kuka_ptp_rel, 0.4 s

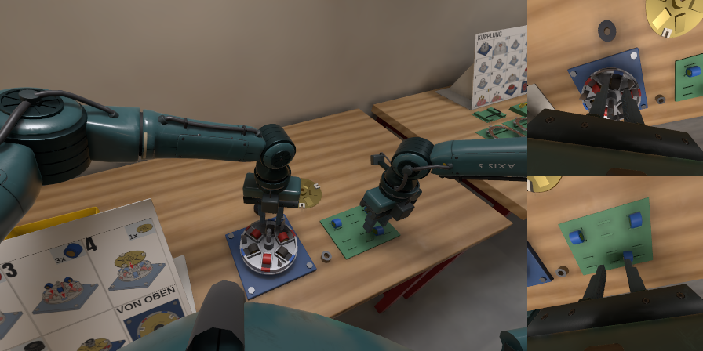R joints 97 63 -125 108 -96 61 -148, 404 -323 65, 0 0 -100, 24 -97 0, 34. L joints 90 -2 -111 77 95 -70 64, 435 -72 94, 0 0 -100, -25 -97 0, 26. Torso joints 486. Base. Head -8 45. Camera 110 -11 566, 70 -10 -71, -14 -99 0

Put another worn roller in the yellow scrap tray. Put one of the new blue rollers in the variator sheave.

R: PTP_REL {A1 -2.36, A2 0.60, A3 -0.05, A4 -4.68, A5 1.01, A6 -1.98, A7 -0.78}
L: PTP_REL {A1 -2.30, A2 -0.55, A3 -2.64, A4 -1.35, A5 -1.03, A6 3.43, A7 -0.79}
